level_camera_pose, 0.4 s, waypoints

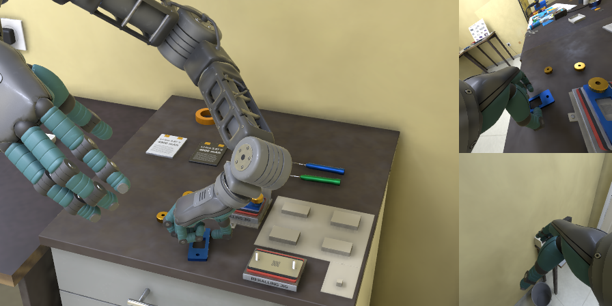R -112 304 485, 68 72 11, 25 -10 -96, 96, tips 15 -12 123, 21 106 124, 4 106 125, -13 107 122. L -58 733 888, 0 99 15, 100 1 -4, 26, tips 16 -18 107, 16 -75 108, 6 -43 74, -10 -41 66. Base. Camera 1547, 0 53 85, 100 1 0
R472576371568572511525490404096t500500500i500500500m500500500r500500500 L486683472500599515600501496026t500500500i500500500m500500500r500500500 B500500500

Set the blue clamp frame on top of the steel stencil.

L486687472500599515600501496026t500501500i500500499m500500499
